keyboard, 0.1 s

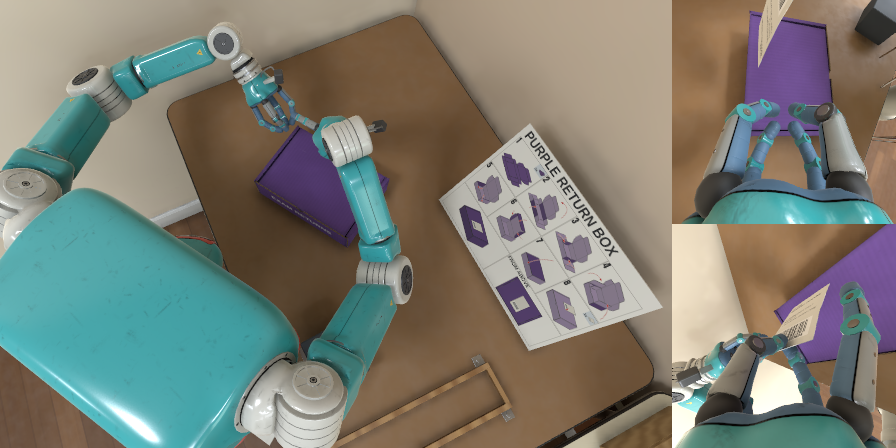R -20 783 472, -16 82 55, -50 41 -76, 0, tips 0 -4 122, 76 0 122, 0 5 122, -83 0 119. L -124 845 542, 52 70 -50, 8 -62 -78, 18, tips 0 16 123, 15 0 123, 0 -15 123, -15 0 123. Base. Camera 1018, -1 94 33, 100 1 0

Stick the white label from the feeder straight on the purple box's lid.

R> f7 s1 B -2 0 0.2
